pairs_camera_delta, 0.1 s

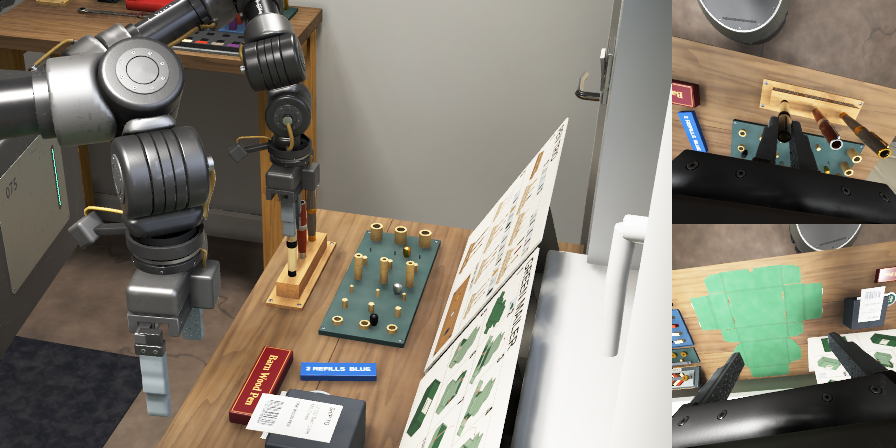R -154 135 1044, 0 87 50, 14 -49 86, 110. L -73 2 1772, 0 87 50, 27 -48 83, 15. Base. Camera 1022, 1 -87 -50

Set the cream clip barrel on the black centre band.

R: position x=+0 y=+0 z=+0 | L: position x=-1 y=+0 z=+1 rotation rx=-0.3 ry=-0.2 rz=+0.3 grip=+10 | base forward=+0 left=+0 turn_left=+0.0
